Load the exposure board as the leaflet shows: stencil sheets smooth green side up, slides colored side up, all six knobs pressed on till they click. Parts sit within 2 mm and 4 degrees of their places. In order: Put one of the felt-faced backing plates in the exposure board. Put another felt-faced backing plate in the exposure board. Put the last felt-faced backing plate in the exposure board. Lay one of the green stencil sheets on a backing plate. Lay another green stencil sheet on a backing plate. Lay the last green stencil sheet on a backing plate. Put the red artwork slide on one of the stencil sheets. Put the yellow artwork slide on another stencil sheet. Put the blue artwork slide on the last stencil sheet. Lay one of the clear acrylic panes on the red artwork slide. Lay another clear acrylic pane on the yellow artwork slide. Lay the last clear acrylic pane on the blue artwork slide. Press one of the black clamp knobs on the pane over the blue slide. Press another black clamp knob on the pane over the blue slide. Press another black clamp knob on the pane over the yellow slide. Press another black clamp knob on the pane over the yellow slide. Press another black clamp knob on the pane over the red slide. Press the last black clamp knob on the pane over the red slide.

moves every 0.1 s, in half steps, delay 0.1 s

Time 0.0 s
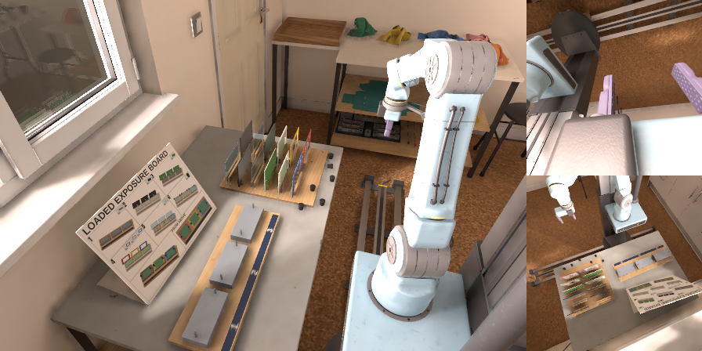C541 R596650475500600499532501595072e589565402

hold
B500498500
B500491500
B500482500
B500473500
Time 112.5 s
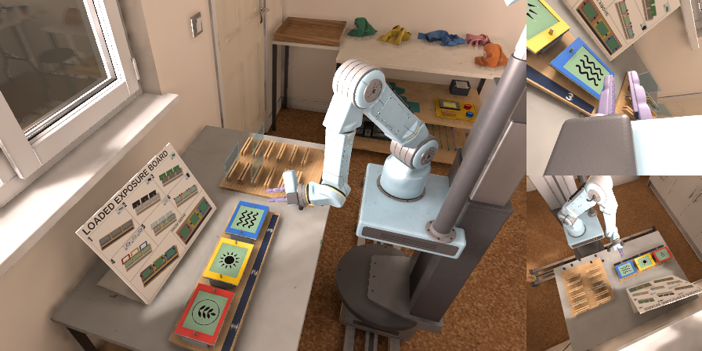C541 R502686446407533519483421559018e556591444

R495498520436508485500
R492504534437512483500
R491504551440514482500
R488504561443516479500
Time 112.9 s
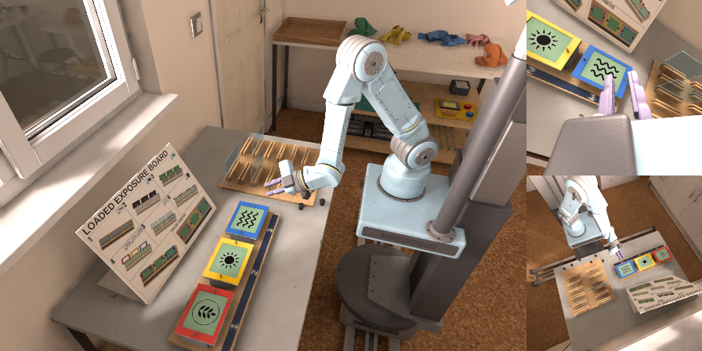C541 R501685451413549506483459590018e560582461

R488504567444520478500
R488504567447522477500
R488504570450524474500
R488504572455528474500
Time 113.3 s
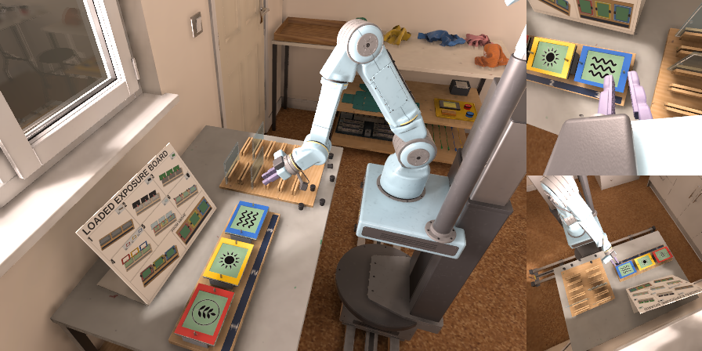C541 R498686467424565495498506600018e564578485

R488504570458530473500
R488504572458534471500
R488502572462536468500
R488502570466538468500
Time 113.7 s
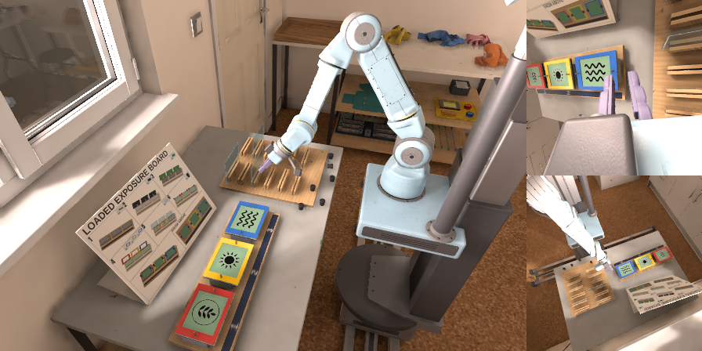C541 R496687481436576491523531592018e567578497

R490504571468542469500
R490504571471546468500
R488504570475546468500
R489502568480548468500
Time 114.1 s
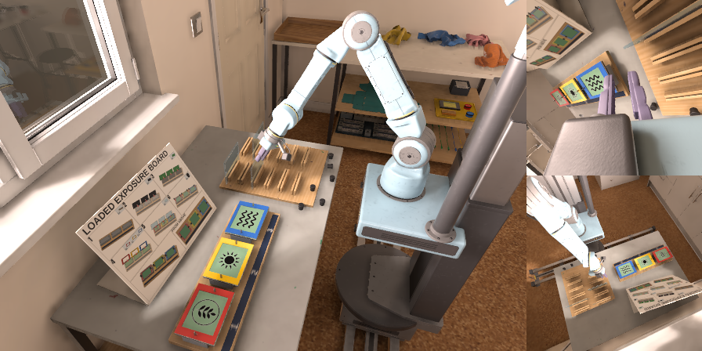C541 R493688498454588490563540567018e568579503

R490502571483552467500
R489502568484556468500
R492502558488558470500
R496502545491558469500
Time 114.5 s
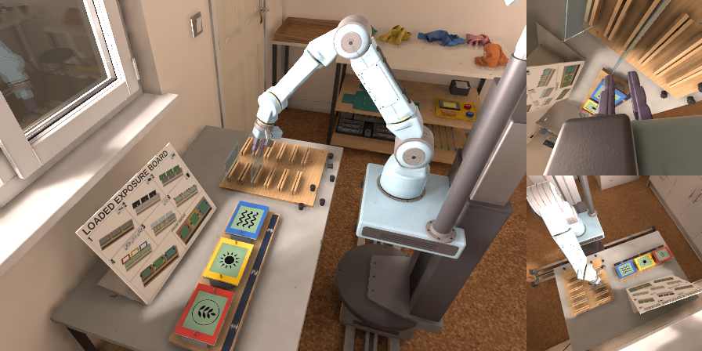C541 R491688511471595494589530535018e562581497

R500500529494560471500
R502504514496560471500
R505506504499556475500
R504510502501548479500
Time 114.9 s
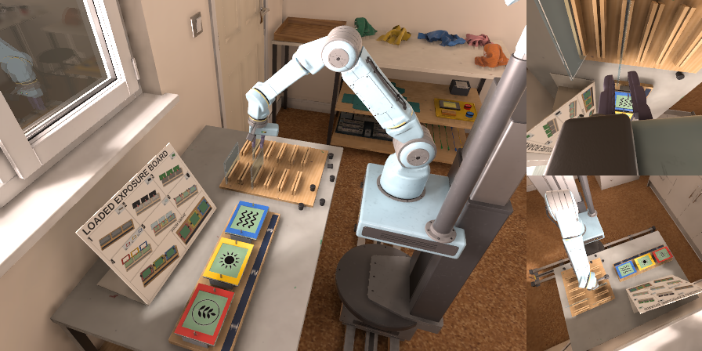C541 R492689517493600498599507486018e552588486

R502524501501534485500
R500534500500518491500
R500530500500508496500
R500518500
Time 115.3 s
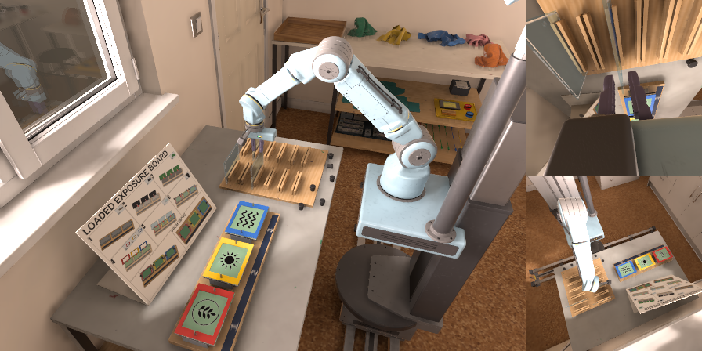C541 R492694517501600499595499469018e547592484

R502510501
hold
hold
hold
hold
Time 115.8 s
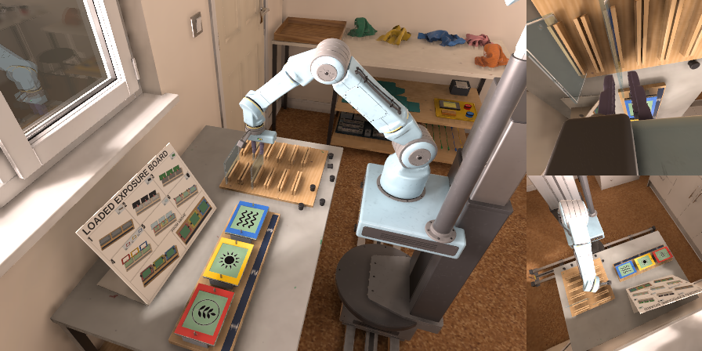C541 R492695517501600499595499469018e546593484

R500504500
R500508500
R500518500
R500524500
R502530501
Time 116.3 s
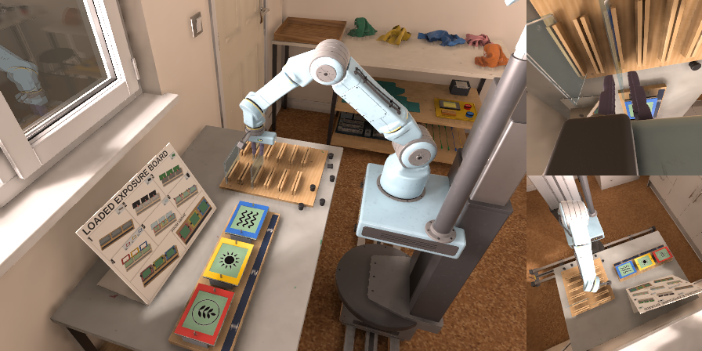C541 R492697517501600499595499469018e545594484

R502528501
R503520499
R503510499
R503504499
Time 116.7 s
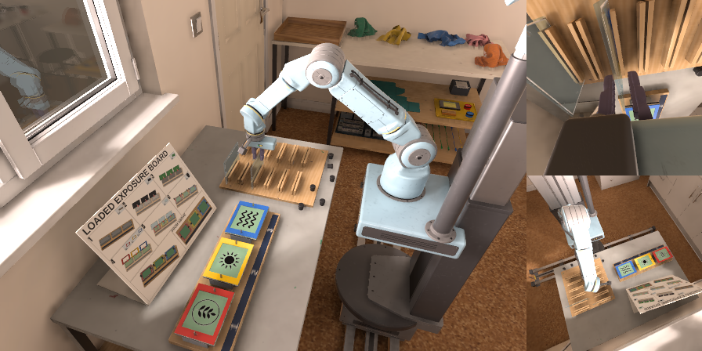C541 R492703517501600499595499469018e543597485

hold
hold
hold
R500500500500500500482
hold
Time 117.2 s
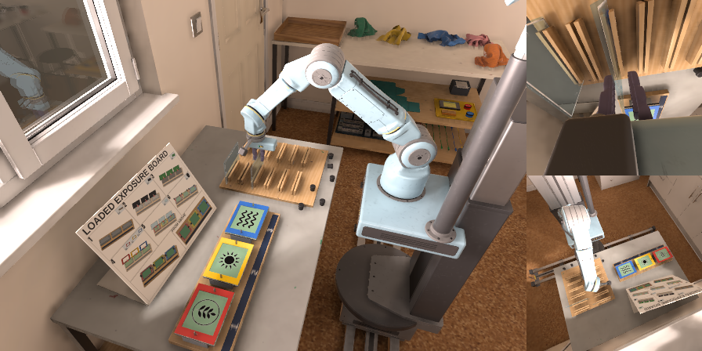C541 R493704517501600499595499469018e543597485

hold
hold
hold
hold
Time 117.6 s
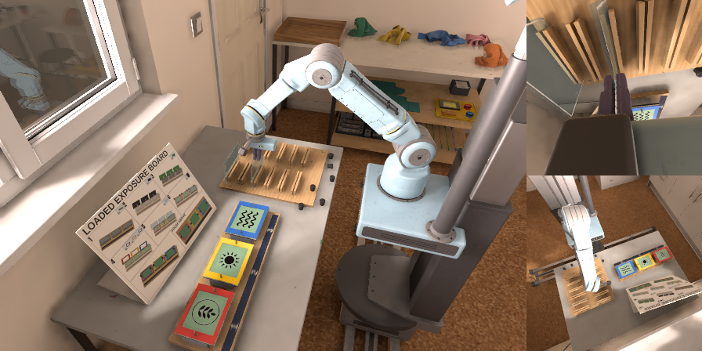C541 R493704517501600499595499469003e543597485

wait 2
R500494500502498501500
R500482500503496499500
R499456493507488499500
R497424479515476496500
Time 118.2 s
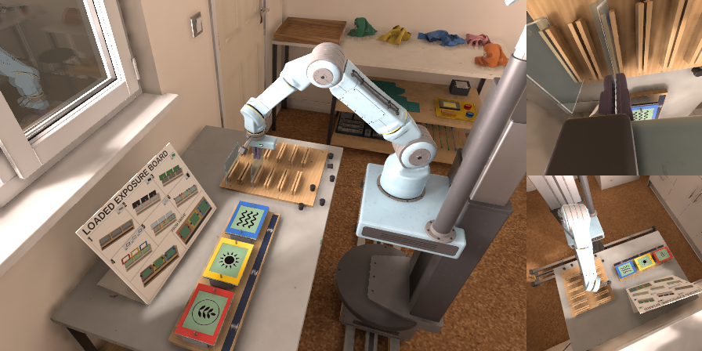C541 R493699517501600502596499472003e545595483

R495398455522464495500
R491390431529454492500
R487402412533448491500
R484426395537446491500
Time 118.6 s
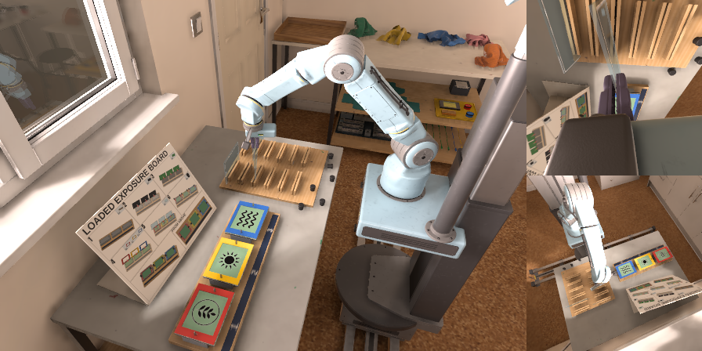C541 R491677503502597522600497504003e555585466

R482456389538446494500
R481480388538446494500
R481494388540446495500
R479498388539446497500
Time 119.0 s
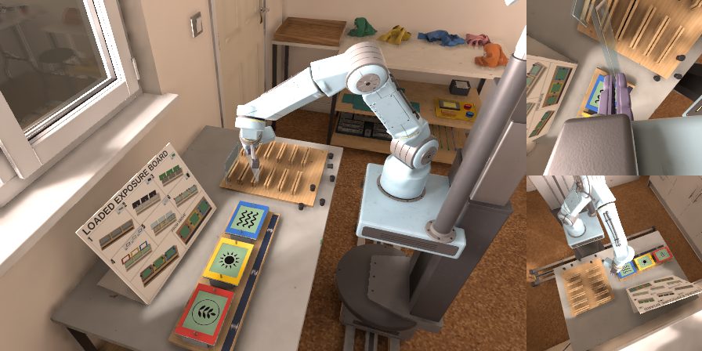C541 R487671479492587549590485542003e561586446

R480496386539448497500
R481494388541450498500
R480496386544450497500
R480496386544450497500
